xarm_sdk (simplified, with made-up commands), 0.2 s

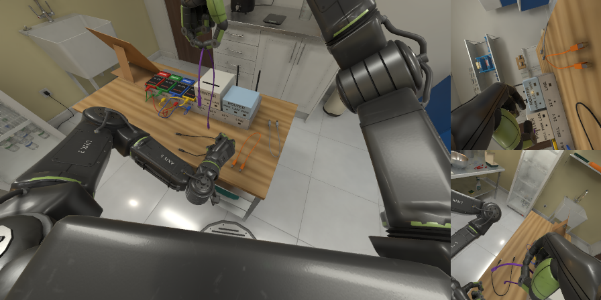R 460 103 440, -18 5 -98, 25 97 0, 0, tips 18 38 107, 19 51 108, 7 45 64, -10 43 56, -22 42 51. L 419 78 148, 82 43 -39, -50 85 -13, 12, tips 18 -28 106, 18 -65 108, 7 -43 74, -10 -40 66, -22 -39 60. Base. Head 7 57. Camera 94 8 602, 54 7 -84, 12 -99 0
right.set_servo_cartesian([460.0, 103.4, 439.8, 179.8, -10.8, 165.6])
right.set_gripper_position(0)
right.move_thumb(17.9, 38.0, 106.7)
right.move_index(19.4, 51.1, 108.3)
right.move_middle(6.8, 45.3, 63.5)
right.move_ring(-9.8, 43.0, 56.1)
right.move_little(-22.0, 42.0, 51.2)
left.set_servo_cartesian([419.3, 77.7, 148.3, -161.7, 65.9, -132.6])
left.set_gripper_position(102)
left.move_thumb(17.7, -27.8, 106.1)
left.move_index(18.0, -65.4, 107.6)
left.move_middle(6.6, -43.2, 74.1)
left.move_ring(-10.0, -40.3, 66.4)
left.move_little(-21.7, -39.1, 60.0)
base.move(0.0, 0.0, 0.0)
head.move(7.0, 56.8)

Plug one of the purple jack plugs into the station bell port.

right.set_servo_cartesian([460.0, 104.5, 439.8, 179.9, -10.8, 165.6])
right.move_thumb(18.1, 42.8, 104.0)
right.move_index(20.2, 46.5, 105.3)
right.move_middle(6.7, 45.1, 63.1)
right.move_ring(-10.7, 42.7, 55.4)
right.move_little(-21.5, 41.5, 51.8)
left.set_servo_cartesian([428.7, 84.4, 148.2, -161.7, 65.7, -132.8])
left.set_gripper_position(104)
left.move_thumb(17.6, -27.6, 106.1)
left.move_index(18.0, -64.6, 107.7)
left.move_middle(6.6, -43.2, 74.2)
left.move_ring(-10.0, -40.3, 66.5)
left.move_little(-21.5, -39.1, 60.0)
base.move(0.0, 0.2, 0.0)
